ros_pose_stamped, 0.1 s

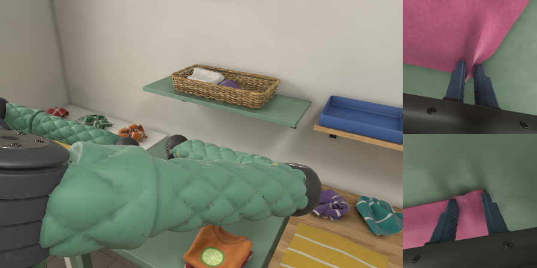R 730 -27 816, 0 0 -100, 62 -79 0, 33. L 621 110 817, 0 0 -100, -62 79 0, 13. Base. Camera -31 -546 1558, 77 43 -46, 50 -87 3
right_pose: {position: {x: 0.7298, y: -0.0271, z: 0.8163}, orientation: {x: 0.945, y: 0.328, z: 0.001, w: 0.000}}
right_gripper: {position: 0.0332}
left_pose: {position: {x: 0.6214, y: 0.1102, z: 0.8165}, orientation: {x: 0.328, y: -0.945, z: 0.001, w: 0.001}}
left_gripper: {position: 0.0133}
base: {forward: 0.0000, left: 0.0000, turn_left: 0.000}

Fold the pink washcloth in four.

right_pose: {position: {x: 0.7266, y: -0.0236, z: 0.8139}, orientation: {x: 0.945, y: 0.328, z: 0.000, w: 0.000}}
right_gripper: {position: 0.0231}
left_pose: {position: {x: 0.6225, y: 0.1078, z: 0.8141}, orientation: {x: 0.328, y: -0.945, z: 0.001, w: 0.001}}
left_gripper: {position: 0.0063}
base: {forward: 0.0000, left: -0.0001, turn_left: 0.000}
